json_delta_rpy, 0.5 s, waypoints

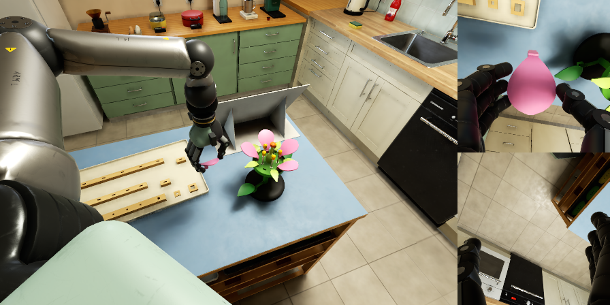R 464 -375 542, 0 0 -100, 0 100 0, 126, tips 0 -75 145, 23 74 147, 0 74 147, -23 74 147. L 461 341 247, -3 -5 -100, 89 -46 0, 57, tips 0 36 145, 23 -33 147, 0 -38 147, -23 -34 146. Base. Head 34 48. Camera 121 45 774, 56 37 -74, 55 -83 0

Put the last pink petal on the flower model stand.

{"right": {"position": {"x": -0.2, "y": -1.3, "z": -0.7}, "rotation": {"roll": 0.1, "pitch": -0.1, "yaw": 0.0}}, "left": {"position": {"x": 76.8, "y": -110.8, "z": 12.7}, "rotation": {"roll": -1.4, "pitch": 0.2, "yaw": -47.1}, "grip": 0.33, "thumb": {"thumb_x": 0.0, "thumb_y": -1.8, "thumb_z": -0.2}, "index": {"index_x": 0.0, "index_y": -1.0, "index_z": 0.0}, "middle": {"middle_x": 0.0, "middle_y": 3.7, "middle_z": -0.2}, "ring": {"ring_x": 0.0, "ring_y": 0.1, "ring_z": 0.0}}, "base": {"forward": 0.0, "left": 0.1, "turn_left": 0.0}, "head": {"pan": 0.1, "tilt": 0.0}}
